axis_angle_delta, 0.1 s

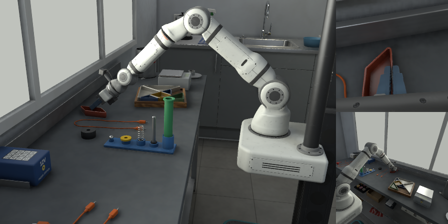R 819 9 28, 75 -1 -67, -1 -100 0, 3. Base. Camera 151 1356 546, 22 -91 -34, -97 -24 2

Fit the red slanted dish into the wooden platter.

position: -0.3 -0.2 1.9; rotation: 0.49 -0.64 -0.59 0.4; gripper: 0.0
base: 0.0 0.0 0.0
